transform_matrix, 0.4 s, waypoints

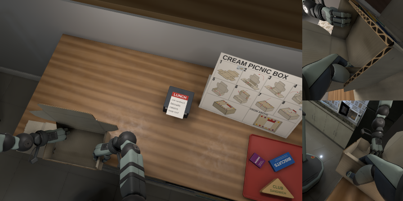R 481 -75 897, -35 2 -93, -13 99 7, 3, tips 15 36 101, 18 51 104, 3 51 103, -10 51 102. L 531 139 876, 29 15 -95, -50 87 -1, 0, tips 11 -29 105, 18 -39 104, 4 -43 103, -10 -43 101. Base. Camera 406 -318 1952, 35 11 -93, 30 -95 0
right matrix: -0.926 -0.127 -0.354 0.481 -0.144 0.989 0.023 -0.075 0.348 0.073 -0.935 0.897; gripper: 0.003; thumb: 0.015 0.036 0.101; index: 0.018 0.051 0.104; middle: 0.003 0.051 0.103; ring: -0.010 0.051 0.102
left matrix: -0.819 -0.495 0.289 0.531 -0.472 0.869 0.151 0.139 -0.326 -0.013 -0.945 0.876; gripper: 0.000; thumb: 0.011 -0.029 0.105; index: 0.018 -0.039 0.104; middle: 0.004 -0.043 0.103; ring: -0.010 -0.043 0.101
base: 0.000 0.000 0.000

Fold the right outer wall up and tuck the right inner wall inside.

right matrix: -0.927 -0.125 -0.352 0.484 -0.143 0.989 0.026 -0.075 0.345 0.075 -0.935 0.879; gripper: 0.000; thumb: 0.014 0.049 0.096; index: 0.017 0.044 0.102; middle: 0.003 0.050 0.103; ring: -0.010 0.049 0.101
left matrix: -0.828 -0.492 0.269 0.528 -0.467 0.871 0.154 0.142 -0.310 0.002 -0.951 0.860; thumb: 0.014 -0.046 0.099; index: 0.017 -0.033 0.102
